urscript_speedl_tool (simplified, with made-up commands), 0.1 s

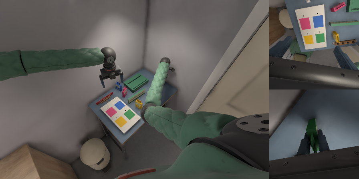R 253 840 826, 0 100 0, 22 0 -97, 20. L -139 585 549, 0 100 0, 92 0 39, 110. Base. Head -23 49. Camera 1693, 0 76 65, 100 0 0

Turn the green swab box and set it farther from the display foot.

right: speedl(in_tool([-0.002, -0.009, 0.027, 0.00, 0.00, 0.00]), a=5)
right: rq_move(215)
left: speedl(in_tool([0.000, 0.000, 0.000, 0.00, 0.00, 0.00]), a=5)
left: rq_move(0)
set_base([0.000, 0.000, 0.00])
set_head([0.00, 0.00])
